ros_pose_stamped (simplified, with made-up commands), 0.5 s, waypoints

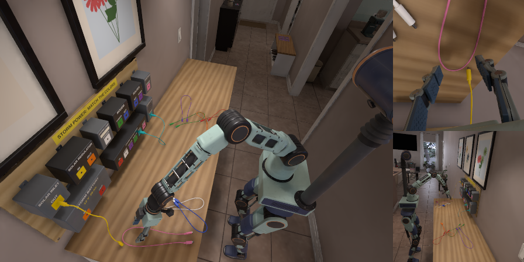R 593 400 68, 35 28 -89, -59 81 2, 66. Base. Camera 335 625 992, 13 -69 -71, -97 -25 7
pose: {position: {x: 0.5930, y: 0.3996, z: 0.0677}, orientation: {x: -0.298, y: 0.926, z: 0.082, w: 0.218}}
gripper: {position: 0.0656}
base: {forward: 0.0000, left: 0.0000, turn_left: 0.000}

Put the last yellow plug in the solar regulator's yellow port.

pose: {position: {x: 0.6188, y: 0.4133, z: 0.0512}, orientation: {x: -0.268, y: 0.933, z: 0.102, w: 0.218}}
base: {forward: -0.0005, left: -0.0001, turn_left: 0.000}
